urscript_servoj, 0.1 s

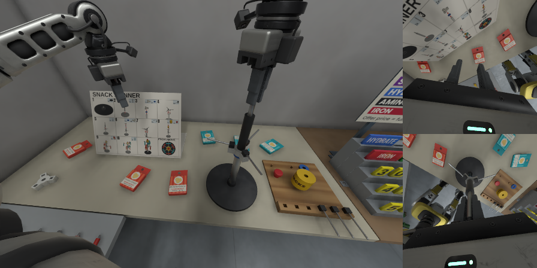R joints 127 8 -101 75 -54 94 6, 425 13 376, 0 1 -100, 86 -50 0, 12. L joints 112 71 -93 91 -82 108 -9, 419 420 302, 0 0 -100, -50 -87 0, 36. Torso joints 444. Base. Head 20 40. Camera 120 29 507, 72 26 -64, 34 -94 0
servoj([2.2096, 0.1326, -1.7665, 1.3155, -0.9368, 1.6374, 0.0982]) # right
rq_move(228) # right
servoj([1.9575, 1.2412, -1.6235, 1.5815, -1.4384, 1.8858, -0.1650]) # left
rq_move(172) # left
set_torso([0.444])
set_base([0.000, 0.000, 0.0000])
set_head([0.3476, 0.6996])

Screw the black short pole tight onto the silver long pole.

servoj([2.2584, 0.1225, -1.8349, 1.3207, -0.8811, 1.5963, 0.5603]) # right
rq_move(255) # right
servoj([1.9572, 1.2416, -1.6236, 1.5824, -1.4385, 1.8857, -0.1646]) # left
set_base([0.000, 0.000, 0.0001])
